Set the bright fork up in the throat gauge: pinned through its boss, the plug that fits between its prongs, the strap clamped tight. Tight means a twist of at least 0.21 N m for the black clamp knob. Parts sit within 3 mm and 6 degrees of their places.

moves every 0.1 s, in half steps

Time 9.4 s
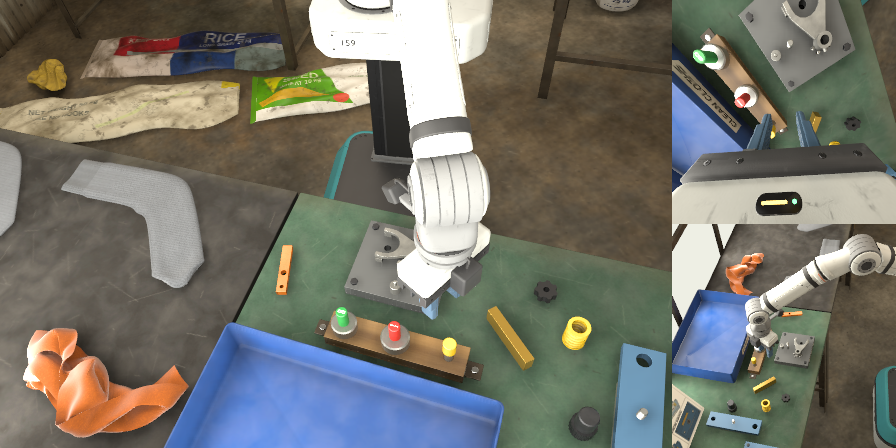C553 R514676349500600501574499567034e506578432

R511506414498542501500
R507510447500526500500
R504512475500512500500
hold
hold
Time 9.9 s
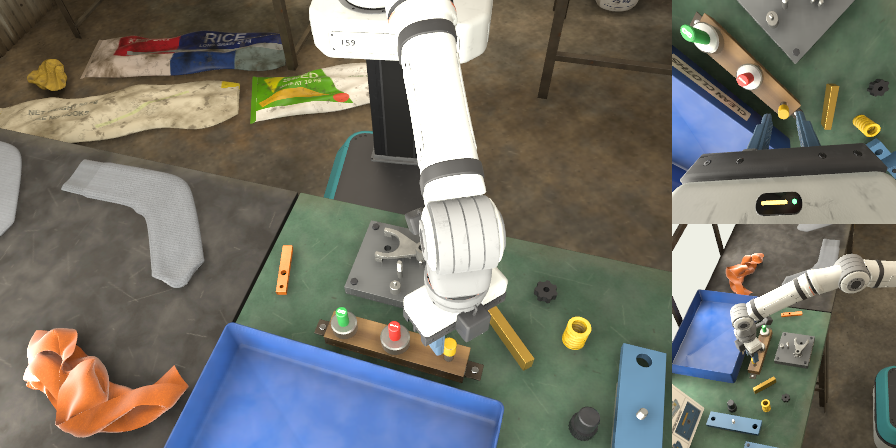C553 R516678336500600501587499549034e507595425

hold
hold
R500500500
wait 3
R500514500
R500528500
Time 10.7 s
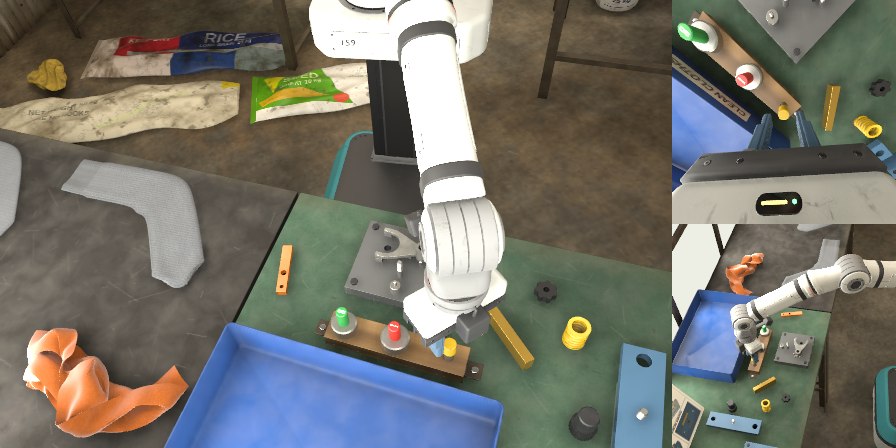C553 R516679336500600501587500550034e507595425

R498536501
R499532503
R499520503
hold
R500500500497500499500
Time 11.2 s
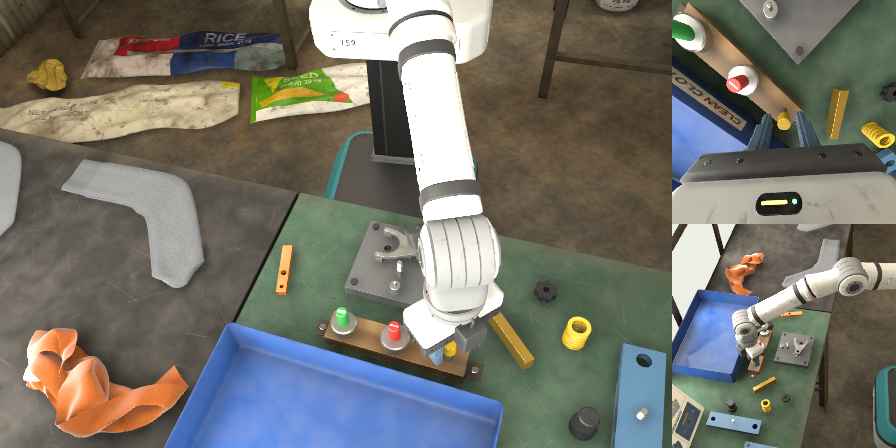C553 R516686336500600501587500550034e507598424

hold
R500498500500500500500
hold
hold
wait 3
R500500500500500500466
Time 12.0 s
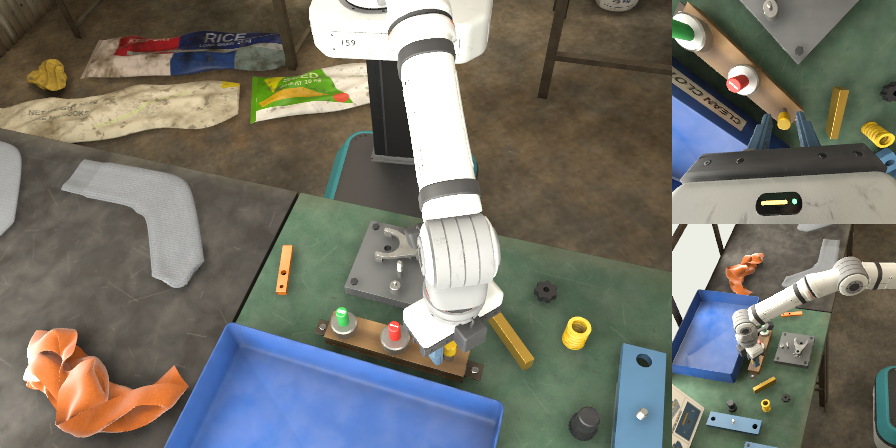C553 R516686336500600501587500550034e507597424

hold
hold
hold
hold
hold
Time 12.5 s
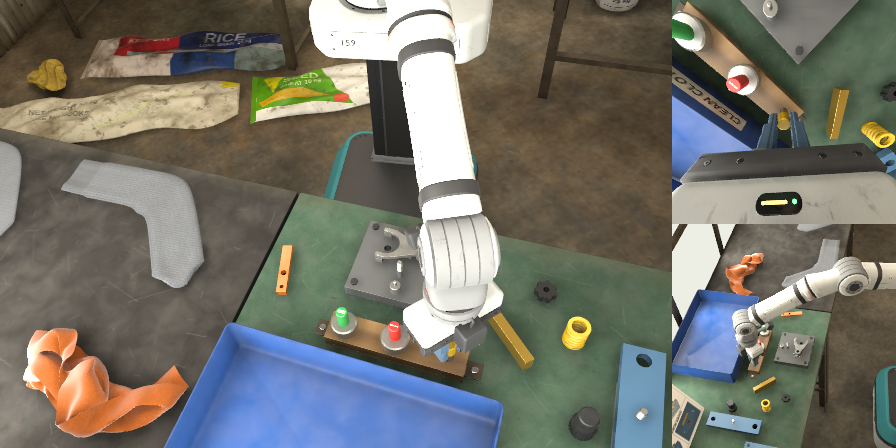C553 R516686336500600501587500550017e507598424

R501490502
R501474502
R501454502
R499440503
R498442518500502500500
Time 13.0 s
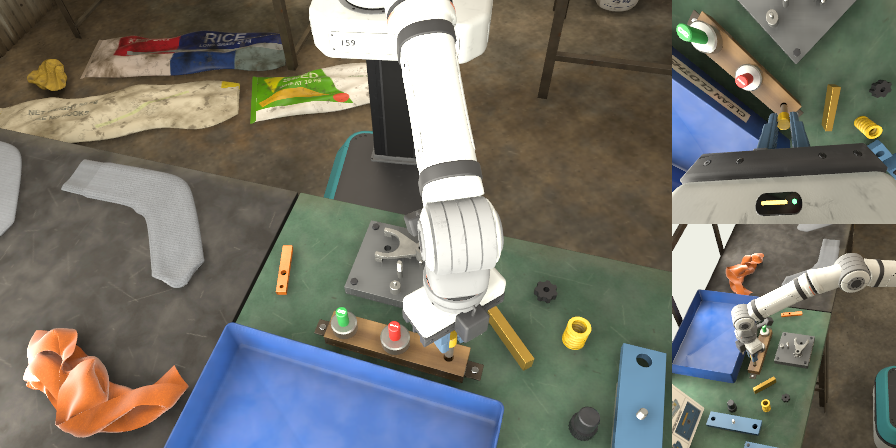C553 R516678336500600500587500550017e507593425

R495458546500504500500
R490474577500508500500
R486486602500510500500
R486494613502512499500
R486498615502512499500
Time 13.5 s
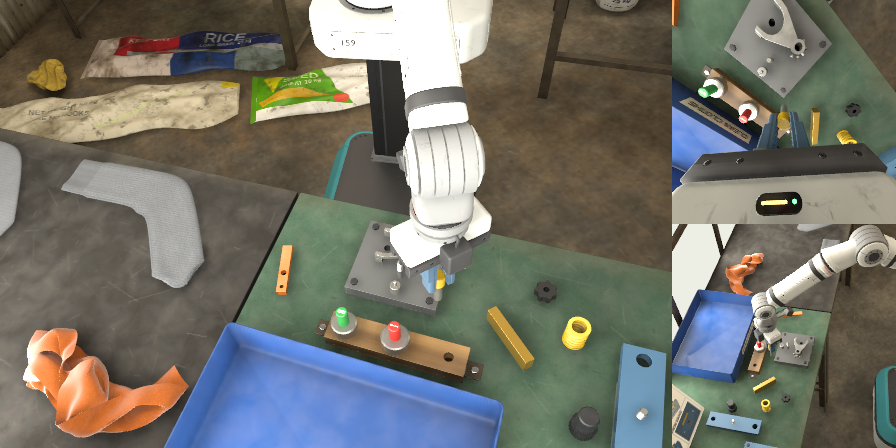C553 R513671357500600500590500543017e505568438

R485502606502510499500
R487504593503508501500
R492506568503506501500
R496508537
R497510516500502500500
